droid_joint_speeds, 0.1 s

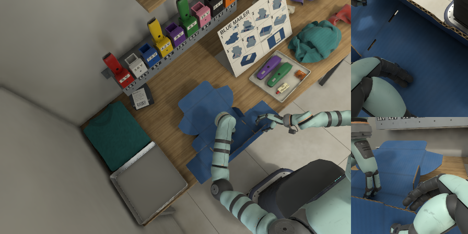R joints 22 41 -45 115 26 -34 89, 434 -45 53, 8 76 -64, 99 4 17, 31, tips 14 19 104, 18 61 104, 3 64 104. L joints 55 24 -41 77 92 -118 -4, 504 125 35, 0 55 -84, -1 84 55, 64, tips 13 0 104, 18 -76 106, 4 -78 106. Torso joints 259. Base. Camera 245 323 1268, 38 -5 -92, -56 -81 -19

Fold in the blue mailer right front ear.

[0.21, 0.26, -0.24, -0.20, 0.53, 0.24, -0.03, 0.69, 0.002, 0.014, 0.003, 0.000, -0.026, 0.003, 0.000, -0.015, -0.007, 0.00, 0.00, 0.00, 0.01, 0.00, 0.00, 0.00, 0.04, 0.000, 0.000, 0.000, 0.000, 0.000, 0.000, 0.000, 0.000, 0.000, 0.000, 0.000, 0.000, 0.00]
